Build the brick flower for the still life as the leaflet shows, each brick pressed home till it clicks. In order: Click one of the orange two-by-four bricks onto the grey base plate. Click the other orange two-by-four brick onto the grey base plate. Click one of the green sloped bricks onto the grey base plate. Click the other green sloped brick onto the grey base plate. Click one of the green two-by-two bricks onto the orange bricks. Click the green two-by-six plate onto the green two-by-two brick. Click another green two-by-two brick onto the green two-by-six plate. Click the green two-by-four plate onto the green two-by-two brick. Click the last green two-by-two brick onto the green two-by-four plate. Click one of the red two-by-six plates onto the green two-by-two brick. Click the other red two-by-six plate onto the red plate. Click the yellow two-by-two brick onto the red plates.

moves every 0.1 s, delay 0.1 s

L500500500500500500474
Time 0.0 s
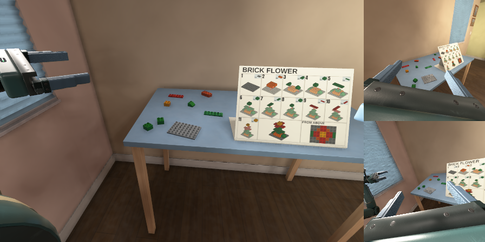C530 R570524302451508587587505549110e615589232 L441523349567507574570525433110e406592292 E524531

R497498503 L503501503499500501500
R494495508 L507502507498500502500
R488490517 L514505514496500503500
R482484525 L522507521493501505500
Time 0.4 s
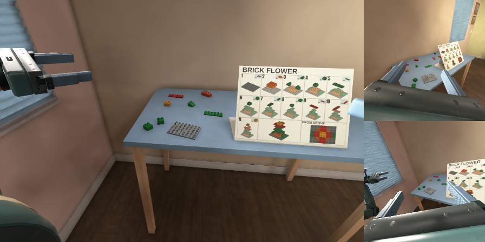C530 R568522304451508587587505549110e615588234 L443523351567510573570525433085e405591292 E524531

R478481530 L527508526492501506500
R476480533 L528508526492501507500
R476480533 L523507522493501506500
R476480531 L515505515495500504500
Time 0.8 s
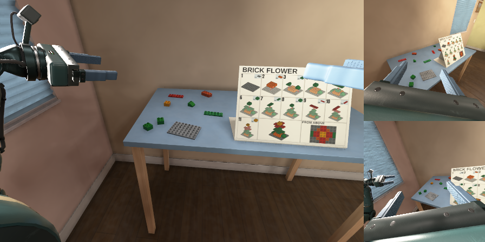C530 R558514318451508587587505549110e612579249 L455527362567525570566523429084e400582296 E524531

R481483526 L508502508497500502500
R487488518 L503501503
R493494509
hold
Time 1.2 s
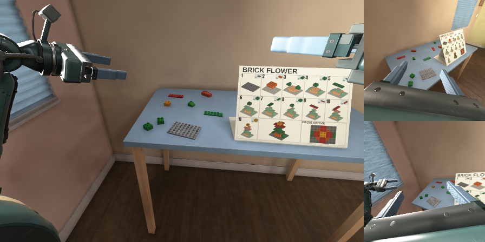C530 R551508328450508587587506549110e607571261 L458528365566530569565522428084e397576297 E524531

R500500501
hold
hold
B503501498
B509503491
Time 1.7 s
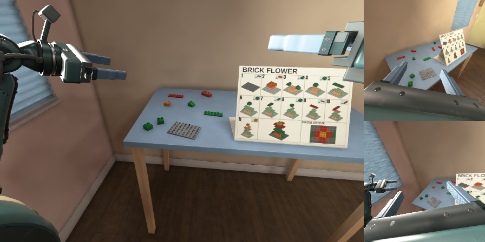C530 R551508328451507587587506549110e606570262 L458528365566530569565522428084e397576297 E524531

B519506483
B529509474
B537511466
B545513459
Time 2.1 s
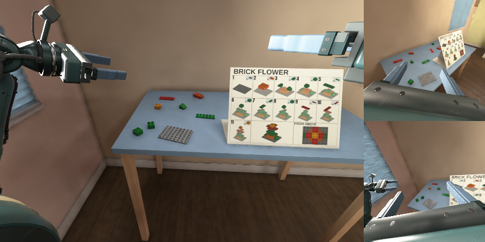C530 R551508328451507587587506549110e606570261 L458528365566529569565522428084e396576294 E524531

B552515453
B557517448
B561518444
B564518442
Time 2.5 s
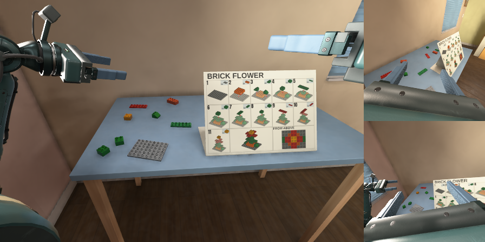C530 R551508328451507587587506549110e605570260 L458528365566530569565522428084e396576292 E524531

B566518440
B566518440
B564517442
B561517444
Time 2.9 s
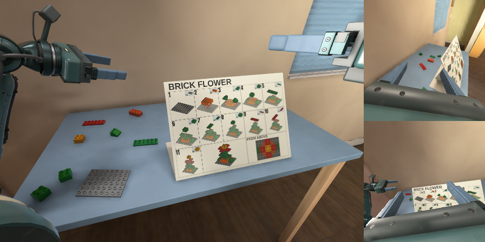C530 R551508328451507587587506549110e605570260 L458528365566530569565522428084e396576291 E524531

B556516448
L500499499 B551515453
B544513459
B537511466
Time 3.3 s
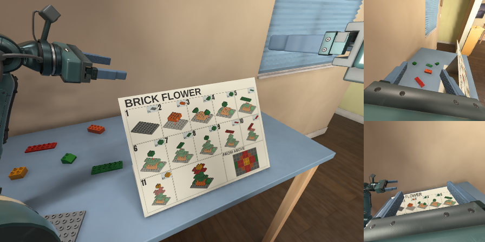C531 R551508328451507587587506549110e606570260 L458528365566530569565522428084e396576293 E524531

B528509474
B519506483
B509503492
hold
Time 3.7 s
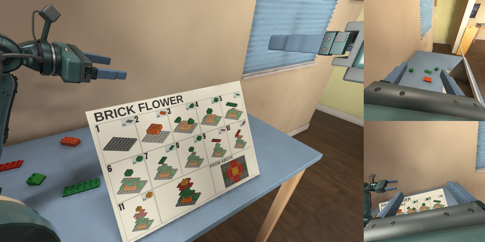C531 R551508328451508587587506549110e606570261 L458528365566530569565522428084e397576296 E524531

hold
hold
hold
L501501501
L504506503498500502500
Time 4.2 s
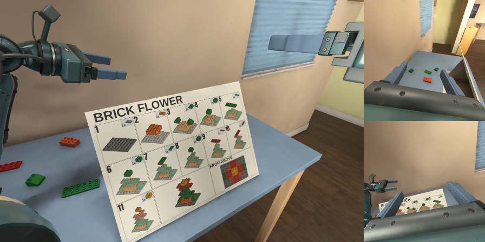C530 R551508328451507587587506549110e606570261 L458528365566530569565522428084e397576297 E524531

L509513506495500504500
L516523511492501506500
L521531515489502508500
L524536517487501510500e499478512
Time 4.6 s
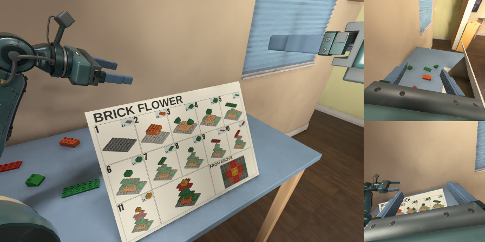C530 R551508328451507587587506549110e607570262 L462534368565538566564520426084e396572298 E524531

L525538518487501511500e509484519
L525538518487501511500e520493525
L525538517487502510500
L526538517486502510500
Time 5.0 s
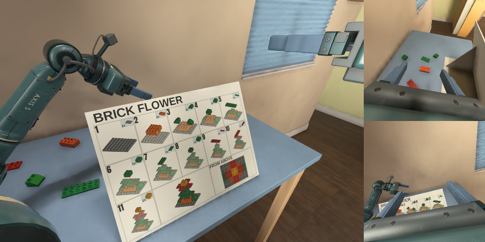C530 R551508328451507587587506549110e607570261 L473550376558559555559515421084e400566306 E524531

L526537517486501511500
L526536517487501511500
L525536517487502511500
L523537516488502510500
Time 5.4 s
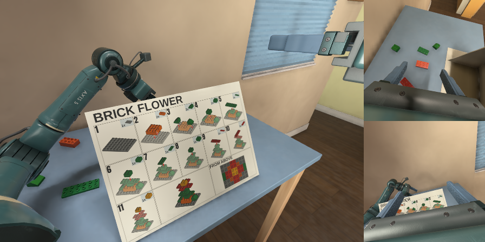C530 R551508328451507587587506549110e606570261 L484566383549578539556507417084e415567318 E524531

L521535514490501508500
L514529509493500506500
L506520505497500503500
L501512502
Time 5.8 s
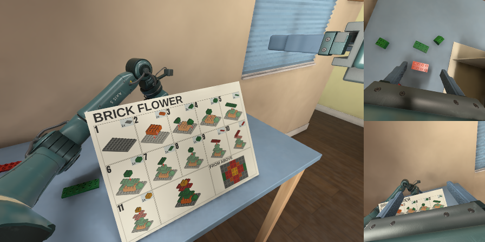C530 R551508328451507587587506549110e606570261 L493581389539589525553500415084e429566324 E524531

L500507500
hold
L500501500
hold
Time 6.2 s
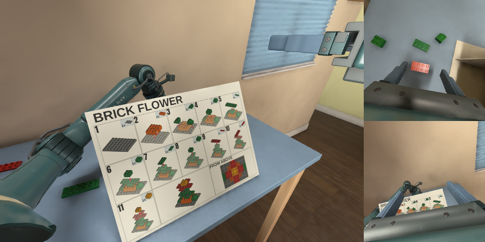C530 R551508328451507587587506549110e607570261 L493585389538589524553500415084e429568324 E524531

hold
hold
L500506501
L500514503
L500522504
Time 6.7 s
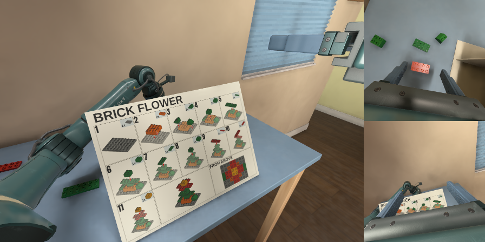C530 R551508328451507587587506549110e606570262 L493587390538589524553500415084e429568323 E524531

L500526505500501500500
L500526505
L500524503500501500493
L500520501
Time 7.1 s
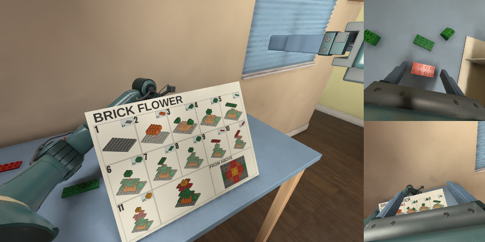C530 R551508328451507587587506549110e607570261 L493598392539589524552500415084e429572322 E524531

L500515501
L500508500e502506498
hold
L500500500
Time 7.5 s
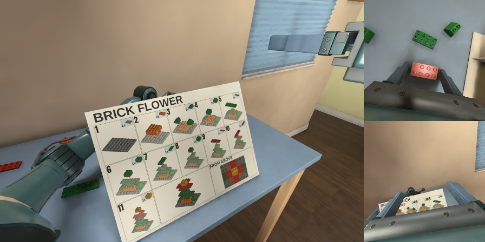C530 R551508328451507587587506549110e607570261 L493603392539589524552500415077e429574321 E524531

L500500501500500500460
L500500500500500500460
L500500500500500500460
L499500500500499500460
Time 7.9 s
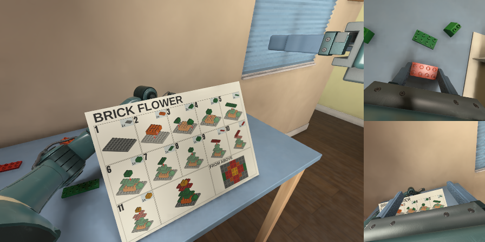C530 R551508328451507587587506549110e607570261 L493603392539589524552500415063e429575321 E524531

L500500500500499500490
L500500500500500500490
L500500500500501500490
hold
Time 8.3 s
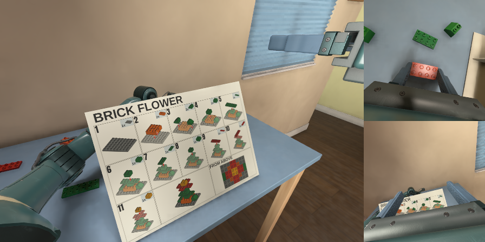C530 R551508328451507587587506549110e607570261 L493603392539589524552500415063e429575321 E524531

hold
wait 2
L500493500
L500485499
L498475497500498500500
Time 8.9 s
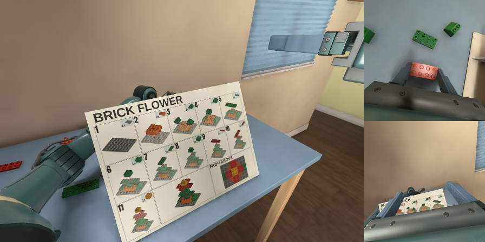C530 R551508328451507587587506549110e607570261 L493602392539589524552500415063e429574321 E524531

L497470494500497500500
L496476491500497500500
L496487489499497500500
L496495493
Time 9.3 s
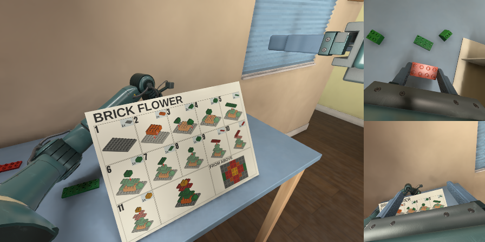C530 R551508328451507587587506549110e606570262 L492591390538589525555500417063e427571322 E524531

L499499498500499500500
hold
hold
B499500501
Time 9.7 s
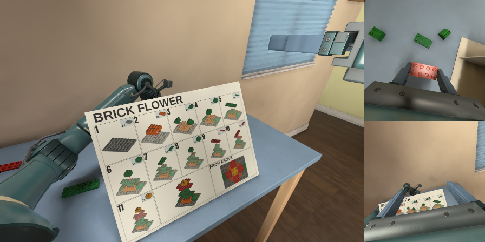C530 R551508328451507587587506549110e607570261 L491590388537589526557500418063e426571321 E524531

B498498506
B497496517
L500499500 B496493529
B494489541
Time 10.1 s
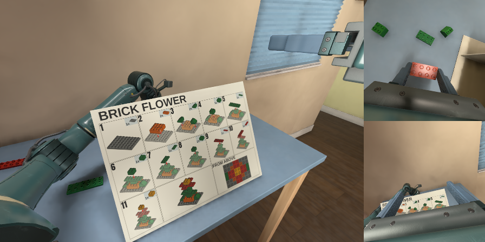C530 R551508328451507587587506549110e607570261 L491590388537589526557500418063e427571323 E524531

B492486551
B490485559
B489483566
B489481572
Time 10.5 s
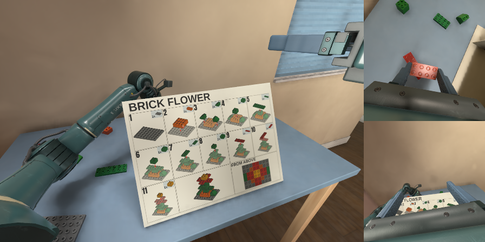C530 R551508328451507587587506549110e607570260 L491590388537589526557500418063e428571324 E524531

B489481574
B488481576
B488480576
B489480574
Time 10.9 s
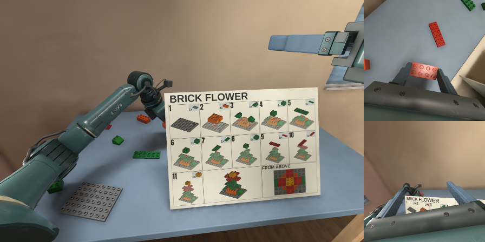C531 R551508328451508587587506549110e607570259 L491590388537589526557500418063e429571325 E524531

B490482568
B490484562
B491486555
B493489546
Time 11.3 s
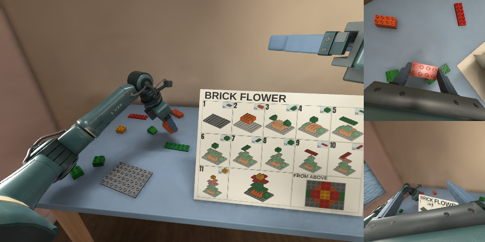C530 R551508328451507587587506549110e607570260 L491590388537589526557500418063e428571324 E524531

B495492534
B496494523
B498497511
hold
